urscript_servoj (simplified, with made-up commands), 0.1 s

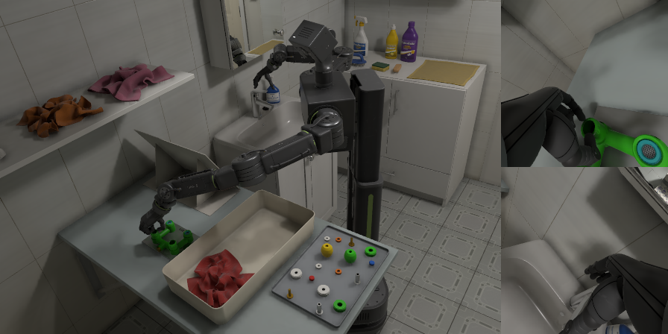R joints 92 131 -81 127 -100 65 -155, 273 -537 206, 0 0 -100, 90 -43 0, 81, tips 13 -10 103, 18 89 104, 3 90 105, -11 90 102, -24 88 86. L joints 87 32 -109 48 78 -40 40, 723 312 54, 1 0 -100, -98 -18 -1, 13, tips 15 -21 91, 15 -55 92, 5 -37 56, -8 -35 49, -18 -34 45. Torso joints 739. Base. Camera 270 1426 1038, 5 -83 -55, -99 1 -11
right: servoj([1.6042, 2.2787, -1.4218, 2.2219, -1.7406, 1.1264, -2.7044])
right: rq_move(0)
right: set_thumb([0.013, -0.010, 0.103])
right: set_index([0.018, 0.089, 0.104])
right: set_middle([0.003, 0.090, 0.105])
right: set_ring([-0.011, 0.090, 0.102])
right: set_little([-0.024, 0.088, 0.086])
left: servoj([1.5119, 0.5604, -1.9105, 0.8425, 1.3641, -0.6954, 0.6911])
left: rq_move(215)
left: set_thumb([0.015, -0.021, 0.091])
left: set_index([0.015, -0.055, 0.092])
left: set_middle([0.005, -0.037, 0.056])
left: set_ring([-0.008, -0.035, 0.049])
left: set_little([-0.018, -0.034, 0.045])
set_torso([0.739])
set_base([0.000, 0.000, 0.0000])

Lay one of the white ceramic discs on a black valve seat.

left: servoj([1.5153, 0.5610, -1.9091, 0.8427, 1.3662, -0.6989, 0.6881])
left: rq_move(214)
left: set_index([0.014, -0.057, 0.092])
left: set_middle([0.005, -0.037, 0.060])
left: set_ring([-0.008, -0.035, 0.051])
left: set_little([-0.018, -0.034, 0.046])
set_base([0.000, 0.000, -0.0003])
